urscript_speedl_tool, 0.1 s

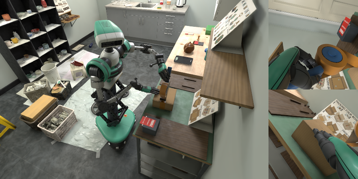R 111 1035 1055, 27 96 -1, 96 -27 3, 30, tips 56 104 74, 27 143 97, 4 154 101, -17 143 100, -40 123 85. L 240 802 997, 52 69 -50, 41 31 86, 17, tips 15 -26 125, 23 -58 126, 5 -57 126, -13 -53 121, -27 -53 109. Base. Camera 1930, -3 67 74, 100 4 0

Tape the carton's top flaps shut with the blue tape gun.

speedl(in_tool([-0.006, 0.000, 0.004, 0.00, 0.00, 0.00]), a=5) # right
rq_move(178) # right
set_thumb([0.014, -0.002, 0.001]) # right
set_index([0.000, 0.000, 0.000]) # right
set_middle([0.000, 0.000, 0.000]) # right
set_ring([0.000, 0.000, 0.000]) # right
set_little([0.000, 0.000, 0.000]) # right
speedl(in_tool([0.000, 0.000, 0.000, 0.00, 0.00, 0.00]), a=5) # left
rq_move(250) # left
set_thumb([0.000, 0.000, 0.000]) # left
set_index([0.000, 0.000, 0.000]) # left
set_middle([0.000, 0.000, 0.000]) # left
set_ring([0.000, 0.000, 0.000]) # left
set_little([0.000, 0.000, 0.000]) # left
set_base([0.000, 0.000, 0.00])
